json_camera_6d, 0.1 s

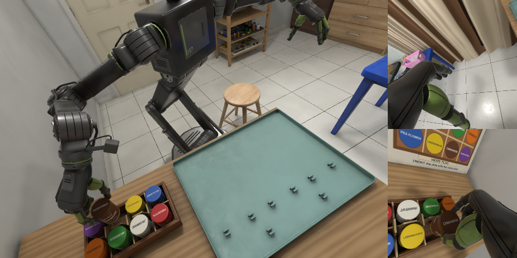R -243 204 463, 17 67 73, -26 74 -62, 29, tips 15 16 124, 15 76 125, 6 45 62, -10 43 56, -22 41 51. L 455 -368 730, 16 67 73, -77 -38 52, 96, tips 15 12 123, 21 -106 124, 4 -106 125, -13 -107 122, -28 -104 102. Base. Camera 570, -17 -67 -73
{"right": {"position": [-0.243, 0.204, 0.463], "rotation": [0.950, 0.080, -0.302, -0.259, 0.742, -0.618], "gripper": 0.029, "thumb": [0.015, 0.016, 0.124], "index": [0.015, 0.076, 0.125], "middle": [0.006, 0.045, 0.062], "ring": [-0.010, 0.043, 0.056], "little": [-0.022, 0.041, 0.051]}, "left": {"position": [0.455, -0.368, 0.730], "rotation": [-0.622, 0.643, -0.447, -0.766, -0.379, 0.520], "gripper": 0.096, "thumb": [0.015, 0.012, 0.123], "index": [0.021, -0.106, 0.124], "middle": [0.004, -0.106, 0.125], "ring": [-0.013, -0.107, 0.122], "little": [-0.028, -0.104, 0.102]}, "base": [0.000, 0.000, 0.000]}

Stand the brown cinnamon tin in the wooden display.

{"right": {"position": [-0.242, 0.208, 0.467], "rotation": [0.950, 0.080, -0.303, -0.259, 0.742, -0.618], "gripper": 0.014, "thumb": [0.016, 0.039, 0.120], "index": [0.017, 0.054, 0.120], "middle": [0.006, 0.045, 0.062], "ring": [-0.010, 0.044, 0.056], "little": [-0.021, 0.041, 0.052]}, "left": {"position": [0.455, -0.368, 0.730], "rotation": [-0.622, 0.643, -0.447, -0.765, -0.378, 0.520], "gripper": 0.096, "thumb": [0.015, 0.012, 0.123], "index": [0.021, -0.106, 0.124], "middle": [0.004, -0.106, 0.125], "ring": [-0.013, -0.107, 0.122], "little": [-0.028, -0.104, 0.102]}, "base": [0.000, 0.000, 0.000]}
